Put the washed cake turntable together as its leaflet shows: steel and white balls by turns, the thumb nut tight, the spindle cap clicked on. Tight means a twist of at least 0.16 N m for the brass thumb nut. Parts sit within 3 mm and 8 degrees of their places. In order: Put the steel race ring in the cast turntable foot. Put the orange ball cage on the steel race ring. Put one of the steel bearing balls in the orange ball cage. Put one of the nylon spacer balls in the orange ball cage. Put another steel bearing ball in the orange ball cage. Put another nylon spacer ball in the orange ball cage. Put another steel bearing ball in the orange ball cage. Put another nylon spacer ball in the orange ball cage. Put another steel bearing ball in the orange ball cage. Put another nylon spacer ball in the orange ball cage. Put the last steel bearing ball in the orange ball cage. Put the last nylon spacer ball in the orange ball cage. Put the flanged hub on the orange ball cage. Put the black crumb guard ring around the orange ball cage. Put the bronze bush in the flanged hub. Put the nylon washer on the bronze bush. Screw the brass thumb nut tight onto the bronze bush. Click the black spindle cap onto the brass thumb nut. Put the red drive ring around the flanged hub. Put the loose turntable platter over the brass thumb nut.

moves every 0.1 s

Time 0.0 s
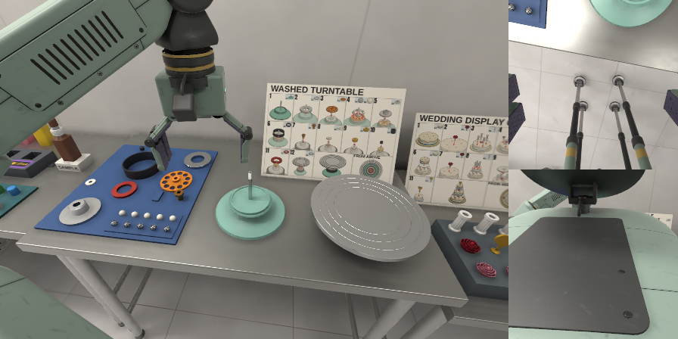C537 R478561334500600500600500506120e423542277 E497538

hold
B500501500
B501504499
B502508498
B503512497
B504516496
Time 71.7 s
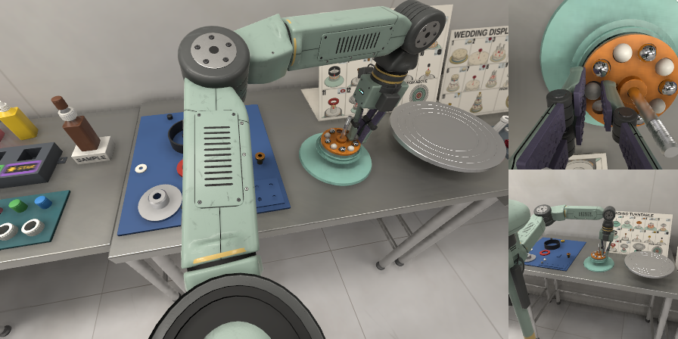C550 R565604366493600499402493484014e485547333 E490550

hold
hold
R500500500500500500510
R500500500500500500509
hold
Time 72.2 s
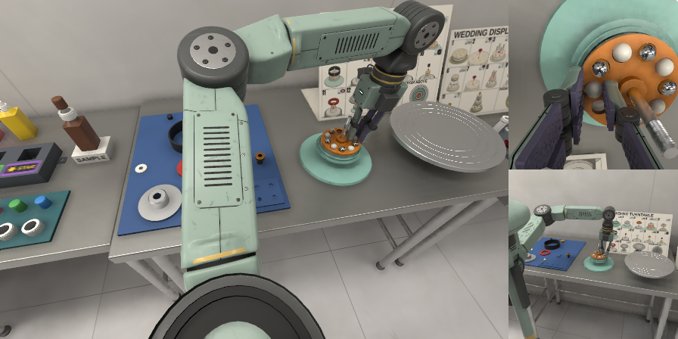C550 R565604366493600499402493484021e485547334 E490550

hold
R500498500
R501486500
R502472500
R502460500
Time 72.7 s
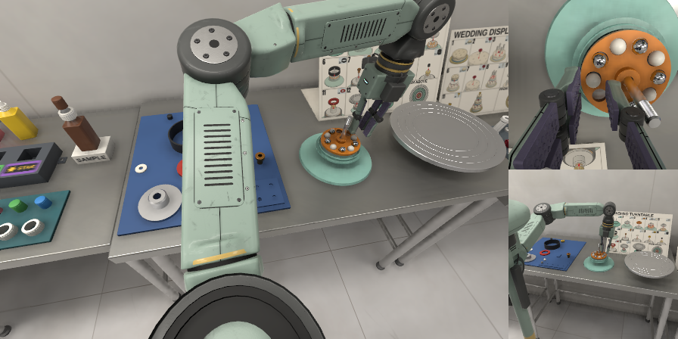C550 R565595366493600499402493484023e486544333 E490550

R501454500
R495461497
R485471492
R471486486e470495492
R460498481500500499500e455510495
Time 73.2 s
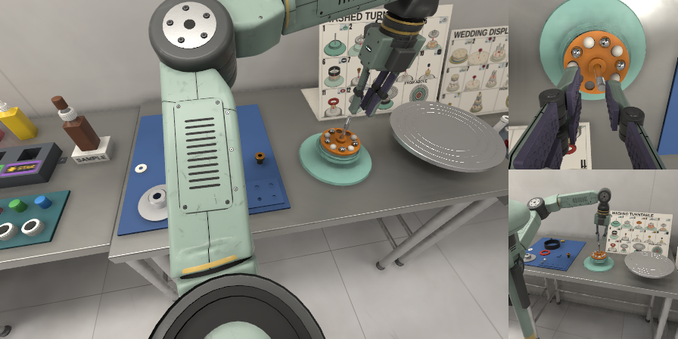C550 R559580363494600499402494484023e482536328 E490550

R453506479e448514493
R452509478499500499500e447511487
R453512477e449509483
R453516478499500499500e451511480
R452518478e451513476
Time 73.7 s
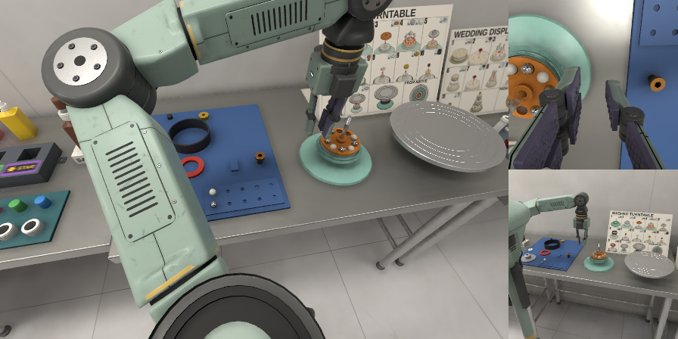C550 R531586350496600500401496484023e453542320 E490550

R454517478e455515475
R454517478499500500500e456510468
R453518478499500499500e456509462
R453518477e458515461
R453517477500500499500e461521460
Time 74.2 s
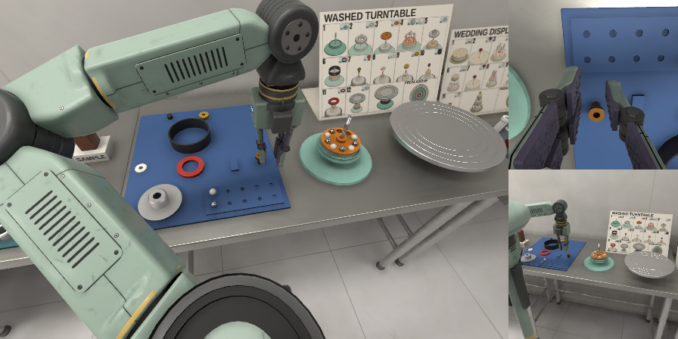C550 R506595338498600500401498484023e429549302 E490550

R454516479e464520457
R453517478e467515450
R454517478499500499500e472506442
R457518479e478504442
R463524482e483512452
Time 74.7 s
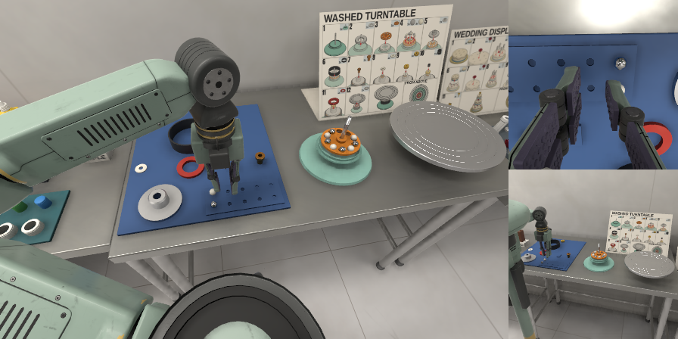C550 R481605326500600500401500484023e412557273 E490550

R473529487500500500500
R486528494
R495523498
R500514499
hold
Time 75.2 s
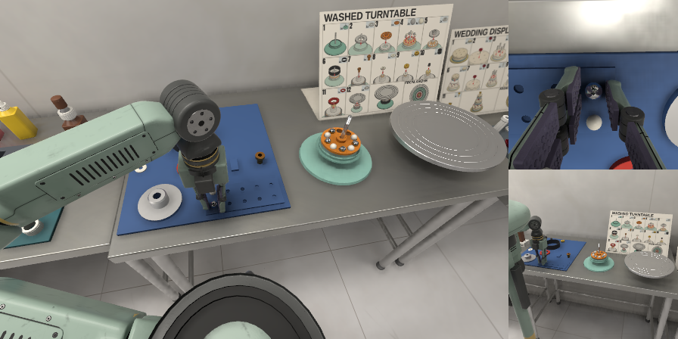C550 R476616323500600500401500484023e408564264 E490550

hold
hold
R500500501500500500488
hold
R500500500
hold
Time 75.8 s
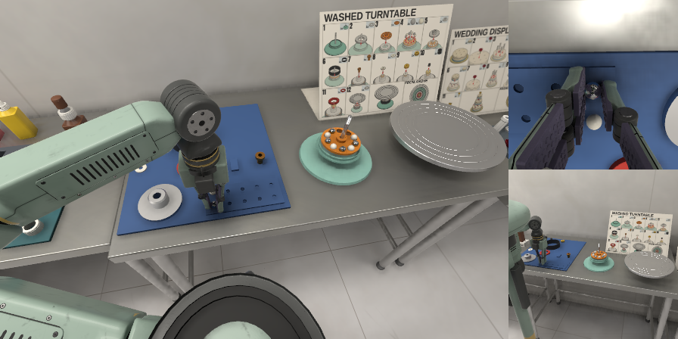C550 R476616323500600500401500484014e409564264 E490550

hold
hold
R500498500500500500496
R500487500
R502475502500499500500
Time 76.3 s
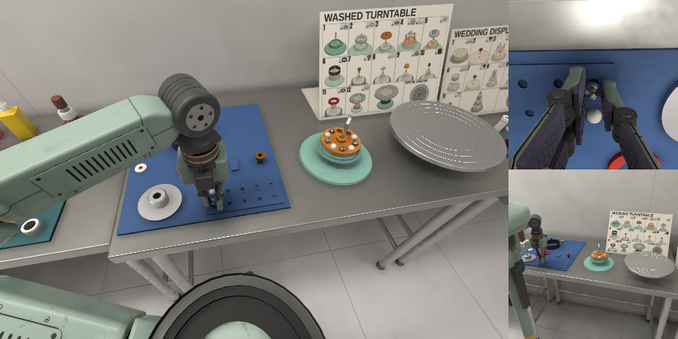C550 R476612323500600500401500484014e409563264 E490550

R512472506499497500500
R522475512499496501500
R533479519499494501500
R541482523500492500500
R544484525500491500500
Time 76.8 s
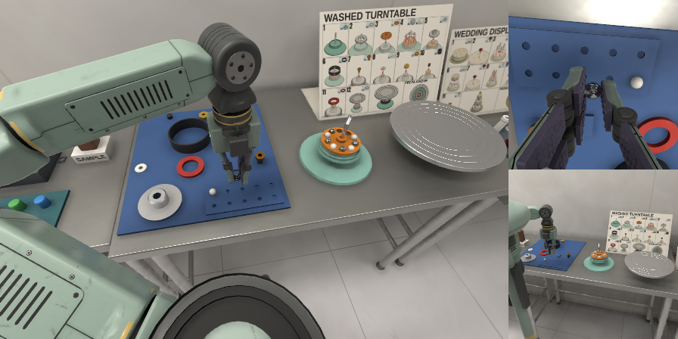C550 R492600333499600499404498473014e417549280 E490550

R543484525500491501500e530480546
R543483524500491501500e531493549
R544484524500491500500e533495545
R543484524500491500500e537491539
R543483524500491501500e538498540
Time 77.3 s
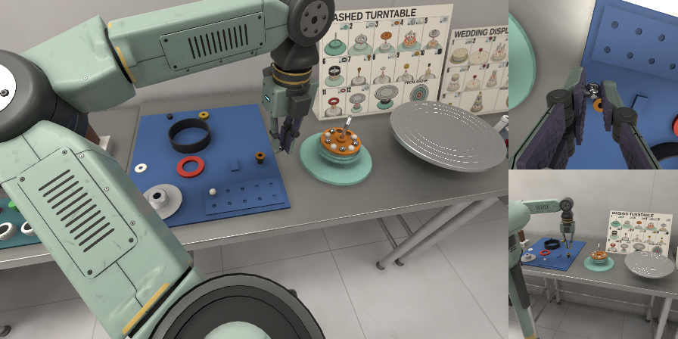C550 R516591346497600497410496456014e436542305 E490550

R543484524500491501500e541498537
R544485525500491500500e543491529
R544484525501491500500e545487523
R544483525501491501500e547488520
R544486525501491501500e549491519
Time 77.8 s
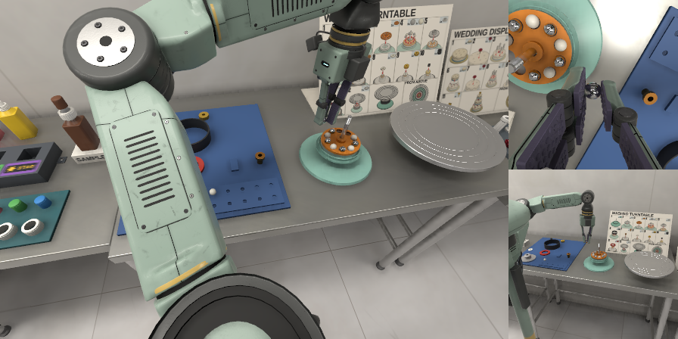C550 R540582360496600496419494442014e460538322 E490550

R545489525501490501500
R544493525501491500500
R542498524501492500500
R533509519501493501500
R521520513501495500500
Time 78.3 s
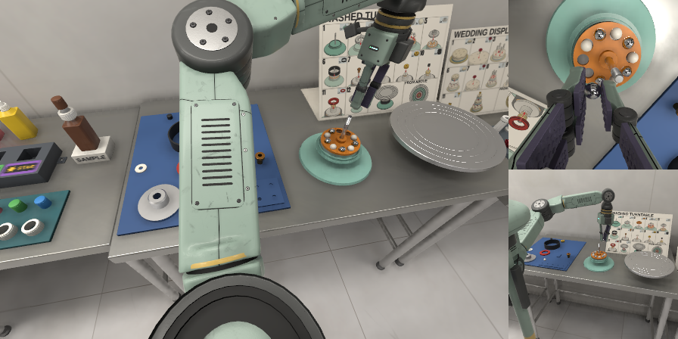C550 R561582371494600495429492430014e487538330 E490550

R510528507
R501533502
R497535499500500500500
R497533498
R498527499
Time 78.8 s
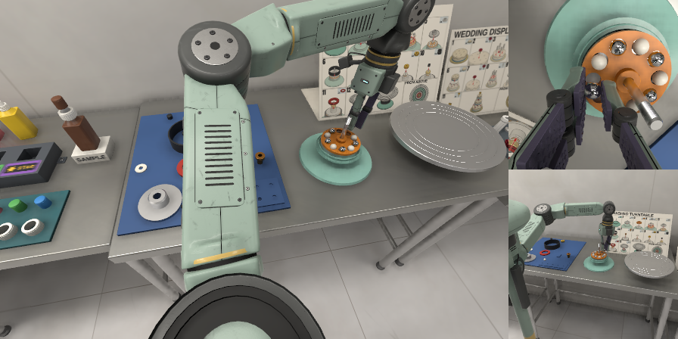C550 R562600372495600495430493429014e486545333 E490550

R499520499
R500509500
hold
hold
R500500500500500500510
R500500500500500500509
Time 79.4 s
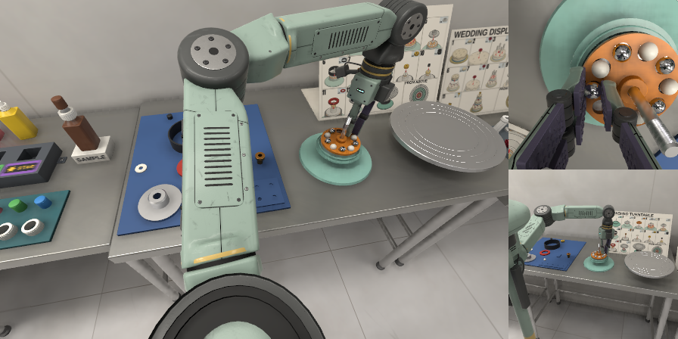C550 R562603372495600495430493429014e485547334 E490550

hold
hold
R500498500
R500487500
R501473501
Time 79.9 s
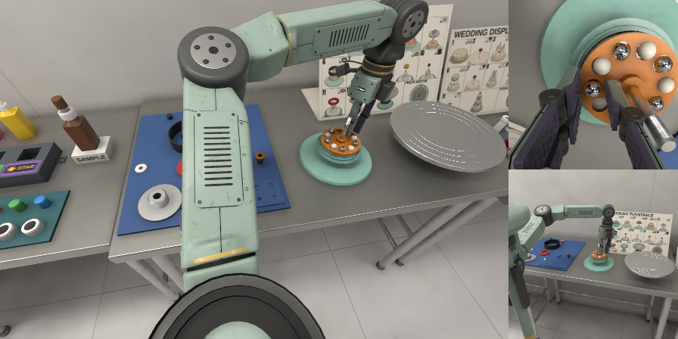C550 R562601372495600495430493429023e485546333 E490550

R502460502
R501455501
R494461498
R485470494
R472485488
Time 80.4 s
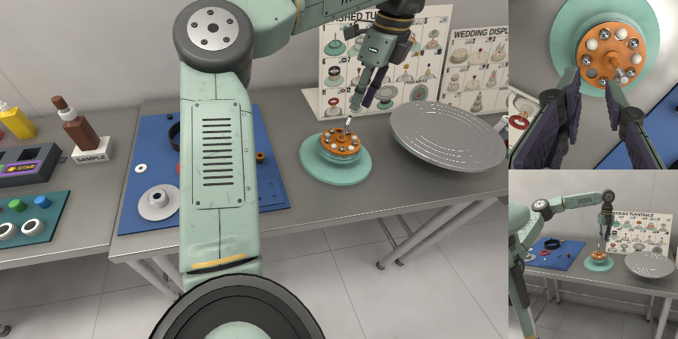C550 R560581371495600495430493429023e486537329 E490550

R461497482501500499500e454503492
R454505480e447514493
R451510480e446513488
R454513479500500500500e450508483
R453516478
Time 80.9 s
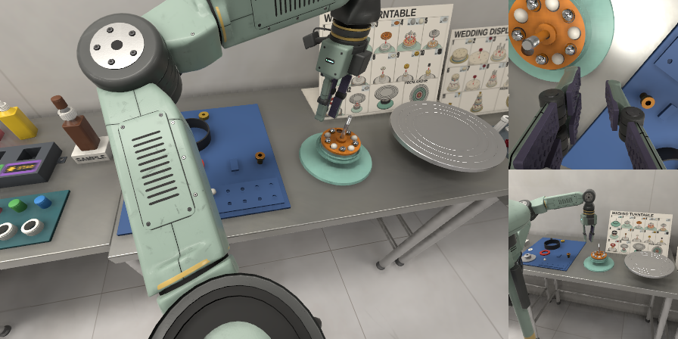C550 R539582362497600497430496429023e459540323 E490550

R453517479500500499500
R454517480
R453518479
R454517479500500500500e459517470
R453518479e460512463
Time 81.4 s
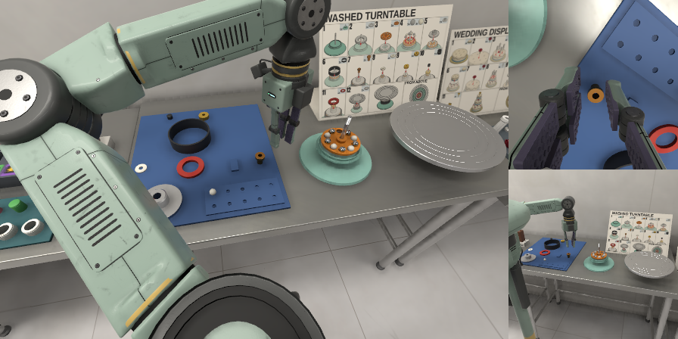C550 R514591350498600498430497429023e434547307 E490550

R454518480500500499500e464509459
R454517479e466514458
R454517479
R454517479500500500500
R456518480
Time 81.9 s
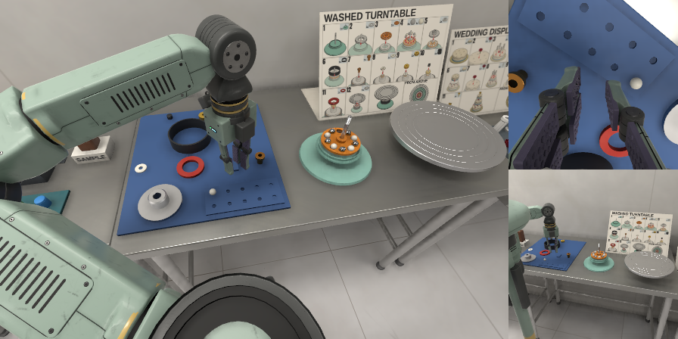C550 R486602337500600500430499429023e416556283 E490550

R465523484500500500500
R474530489
R487529494500500500500
R496523498
R499513500
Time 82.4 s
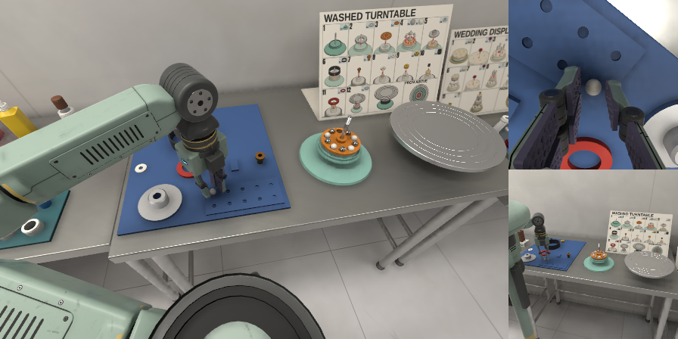C550 R474615332500600500430500429023e410566270 E490550

hold
R500500500
hold
R500500500500500500488
hold
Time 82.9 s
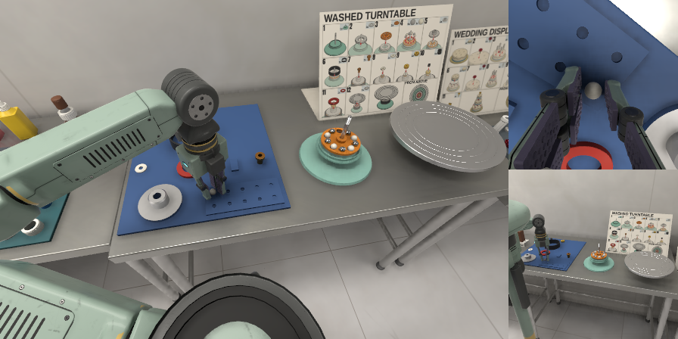C550 R474616332500600500430500429019e409566270 E490550

hold
hold
hold
hold
R501498500500500500496
R501486500e501496502
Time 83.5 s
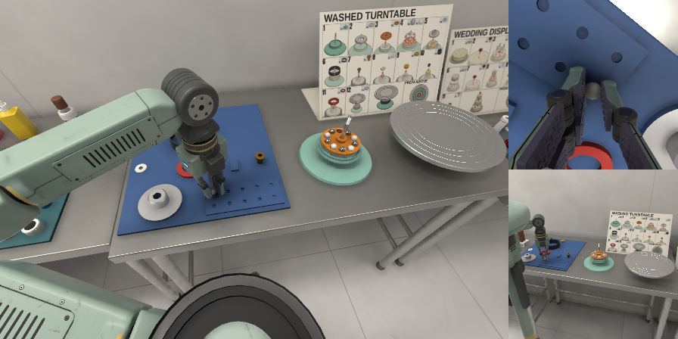C550 R474616332500600500430500429014e409566270 E490550

R503475502500499500500e503490505
R513472507500497500500
R524474513499495501500
R536477519499492501500
R543480523499490500500
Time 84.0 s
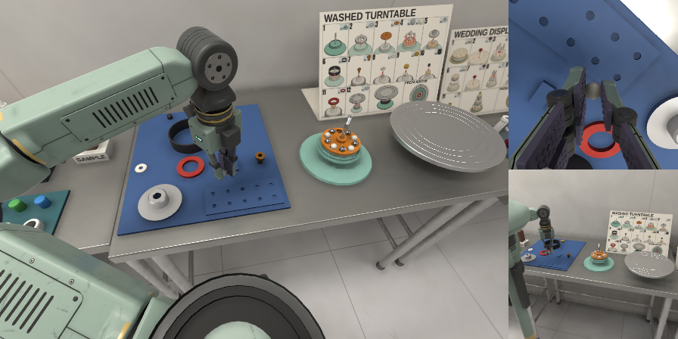C550 R484603337499600499435499424014e415555282 E490550

R546481524499490500500
R546482523499490500500
R547481524500490500500e535481540
R546481525500490500500
R546482524500490500500e539486534
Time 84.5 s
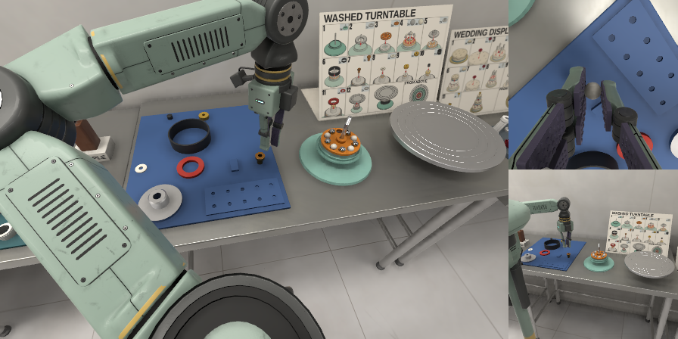C550 R507593349499600497449497414014e434543305 E490550

R546481524500490500500e541497537
R546481524500490500500e543500535
R545483524499490500500e544494528
R546484524500490500500e547490523
R546487524500490500500e549492520
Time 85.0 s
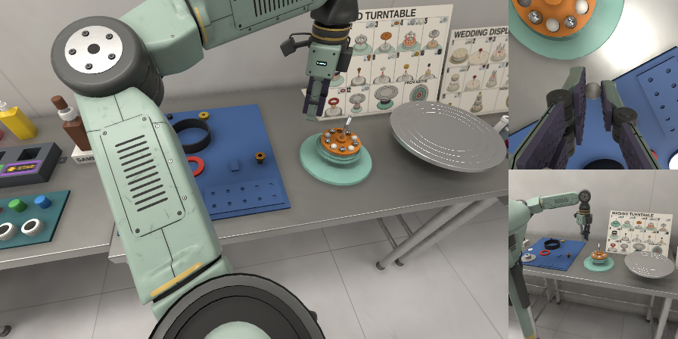C550 R535582364499600494469494405014e459539322 E490550

R546491524500490500500e550496518
R544496524500490500500
R537507519500492501500
R527518514501494500500
R514528507501497500500
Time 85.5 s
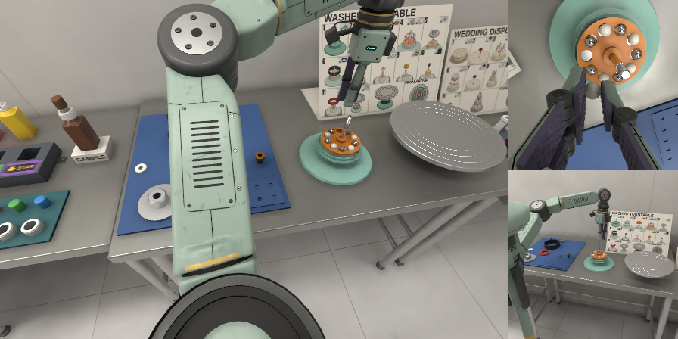C550 R556583375499600493484493402014e483540330 E490550

R504534501
R499537499
R498535498
R499529498
R500520499
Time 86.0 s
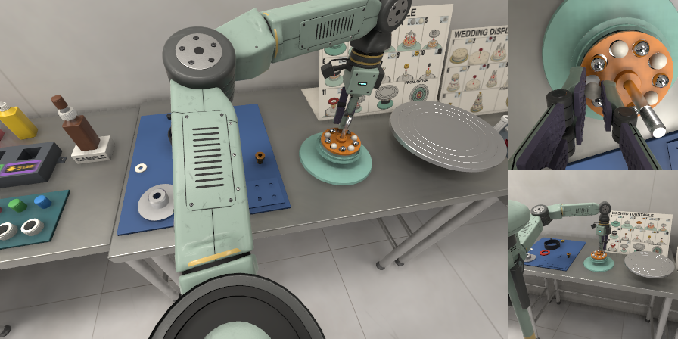C550 R557601374499600493485493401014e480547333 E490550

R500510500
hold
hold
hold
R500500500500500500510
R500500500500500500509
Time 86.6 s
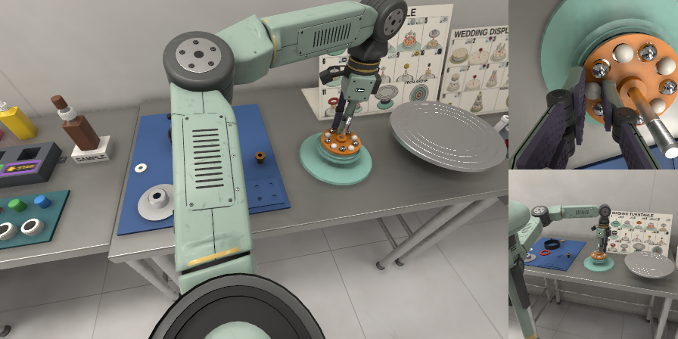C550 R557603374499600493485493401014e480548333 E490550

hold
hold
R500495502
R500486506
R502482511
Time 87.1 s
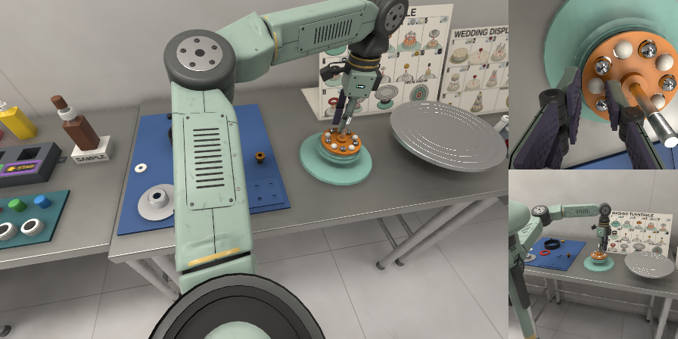C550 R557600375499600493485493401023e481547333 E490550

R503484516
R502491514
R500496507
hold
R500500500
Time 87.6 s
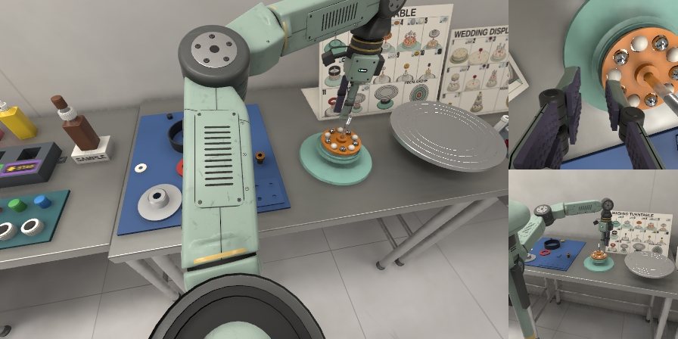C550 R558596381499600493485493401023e485546333 E490550

hold
R493500497500500500533
R481500491
R468500485501500499500
R457501480501501499500e451497486
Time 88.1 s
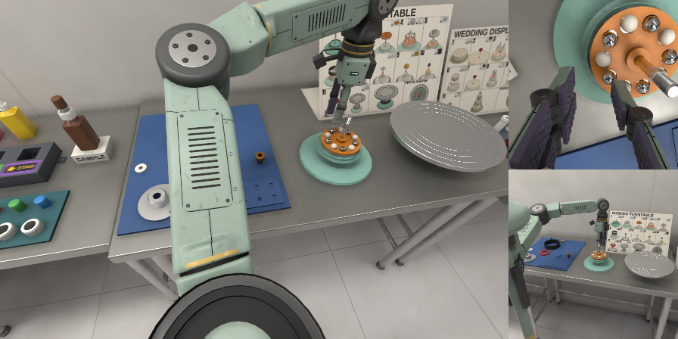C550 R550596377499600494485494401037e476545331 E490550

R451501476e447498481
R450501476500501500500e448498477
R450501476
R451502476500501500500
R450503476
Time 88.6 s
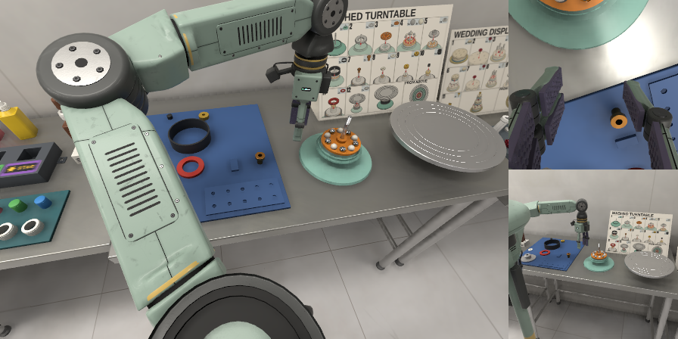C550 R524597364500600496483496402056e448544317 E490550

R450502476500501500500
R449502476e460506464
R449502475500502501500e462509462
R450503476
R451503477500501500500
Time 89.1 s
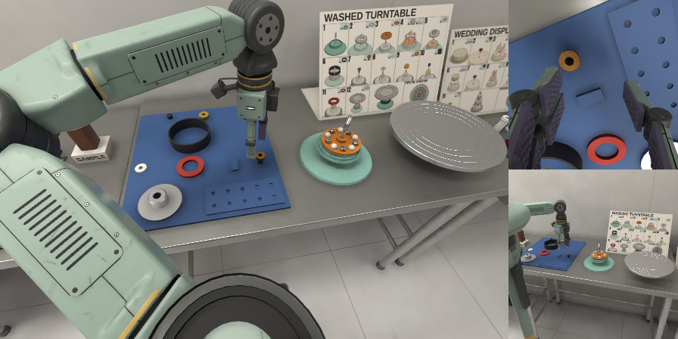C550 R497598351500600498481498402056e426546296 E490550

R450502476
R450502476500501500500
R450502476e477515454
R449502476500501500500
R449502476
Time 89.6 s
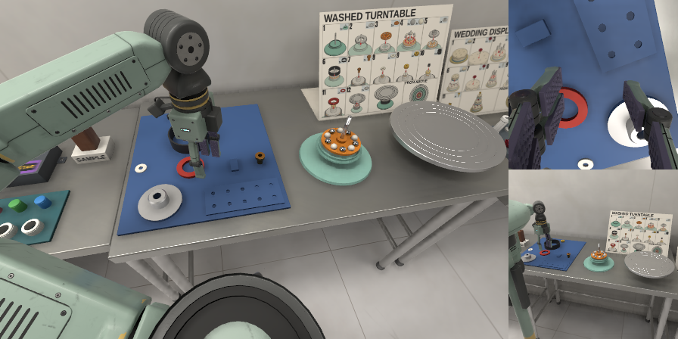C550 R469599338500600499479499402056e412554270 E490550

R450503476500501501500e490505448
R452504477500501501500e496498448
R457505479500501500500e498503456
R469510485500501500500
R483517493
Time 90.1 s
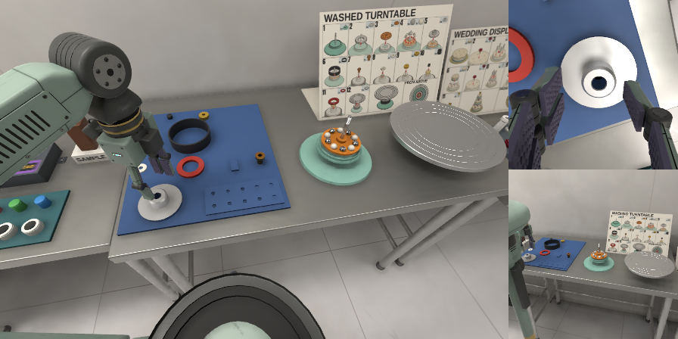C550 R447601327501600500478500402056e409558245 E490550

R494517497
R498509499
hold
hold
hold
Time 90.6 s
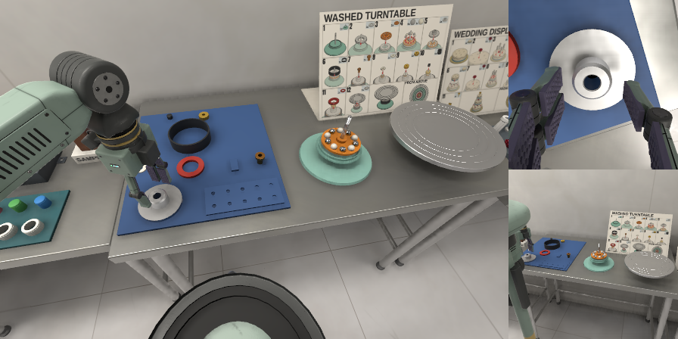C550 R444607326500600500477500403056e409560244 E490550

R500509501
R500517501
R500520501
R500516500
R500509500
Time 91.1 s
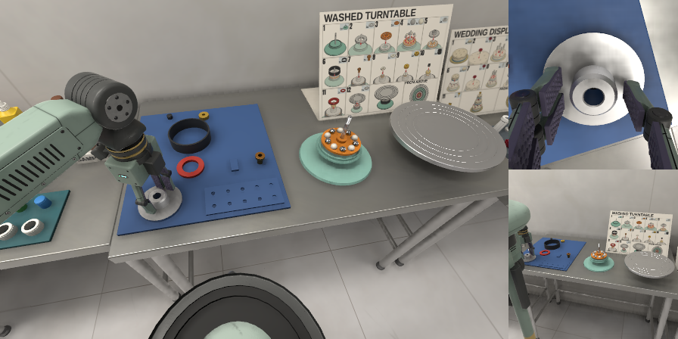C550 R444614326500600500477500403056e408563244 E490550

hold
hold
hold
R500500500500500500480
hold
hold
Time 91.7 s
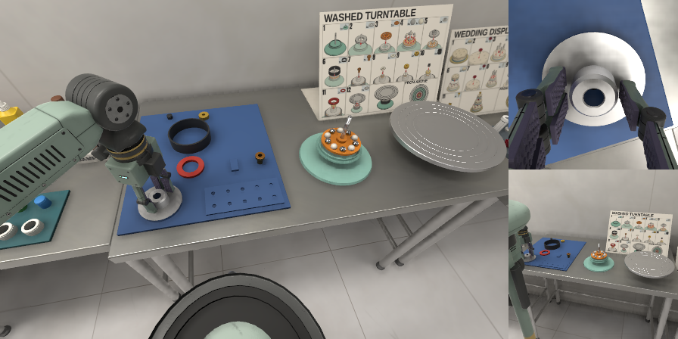C550 R444615326500600500477500403045e408564244 E490550

hold
hold
hold
R500500500500500500493
R500500500500500500504
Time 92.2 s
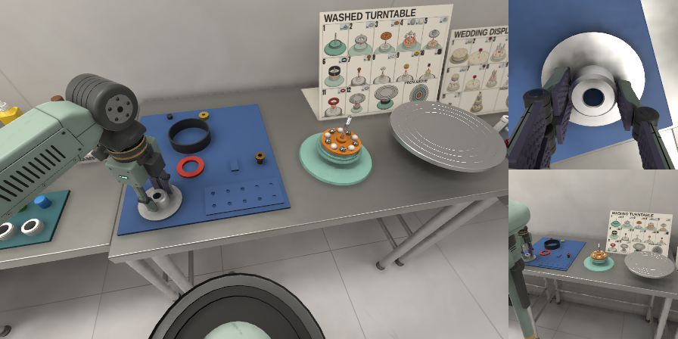C550 R444615326500600500478500403041e408564244 E490550

R501493500
R501480500
R506469502
R515466505
R527471510
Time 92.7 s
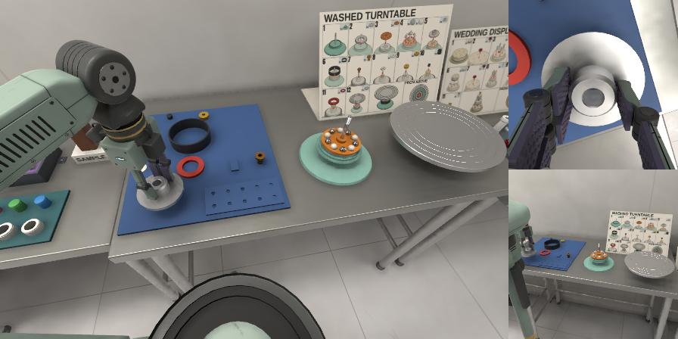C550 R449602327500600500478500403041e409557246 E490550

R540478514
R547484516e507483539
R548486517
R548486517
R550485517
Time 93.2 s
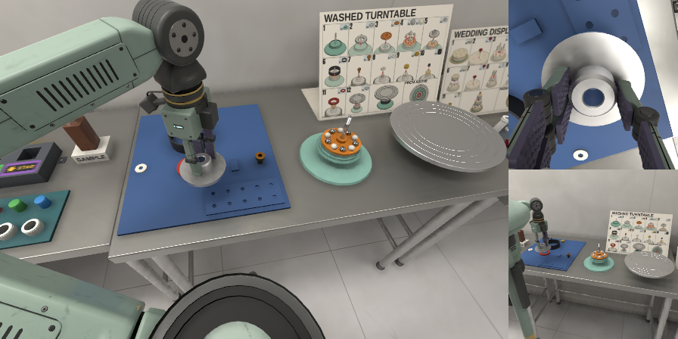C550 R474593336500600499478499403041e414546267 E490550

R550485517e518489546
R548486517e518499549
R548486517e523494545
R549486517e528489542
R549485517e529497545
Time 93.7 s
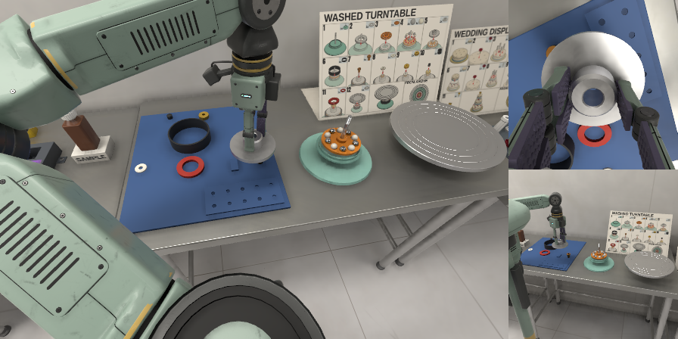C550 R501586346500600499478499403041e427540292 E490550

R548486516e532498543
R549486517e536492537
R549485517501501500500
R550485517e541495533
R549487517e542504534
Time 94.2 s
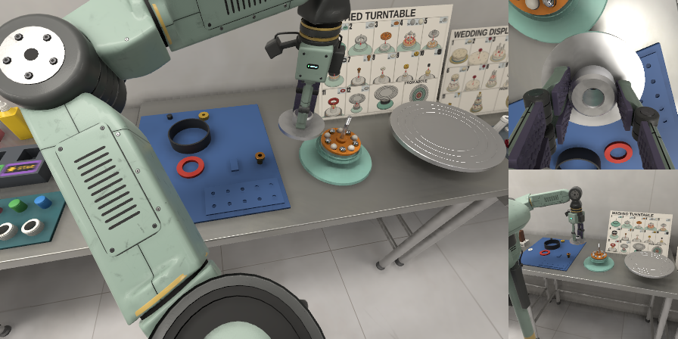C550 R525579354499600500477499403041e447537313 E490550

R549490518e544502530
R550492518e547497524
R546495516
R541498514
R532504511
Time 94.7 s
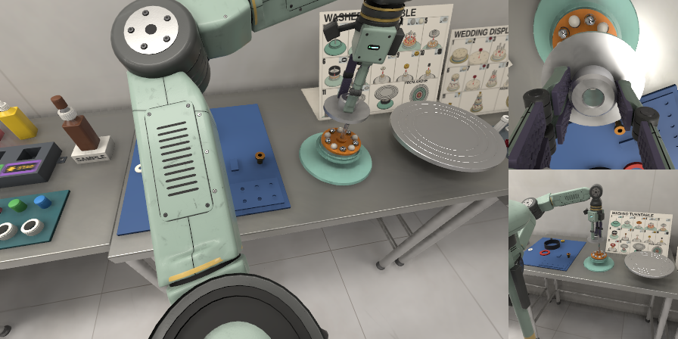C550 R553575364499600499477499403041e472537326 E490550

R518512506
R507513503
hold
hold
R499499500
